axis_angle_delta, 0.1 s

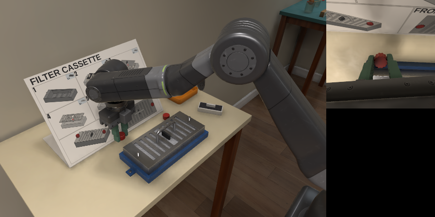R 683 189 910, -1 0 -100, 9 -100 0, 26. Base. Camera 155 560 1496, 54 -59 -60, -74 -67 0

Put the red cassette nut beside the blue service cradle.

position: 0.4 -0.1 -2.0; rotation: 0.04 -0.04 -1.00 7.5; gripper: 1.5
base: 0.0 0.0 0.0
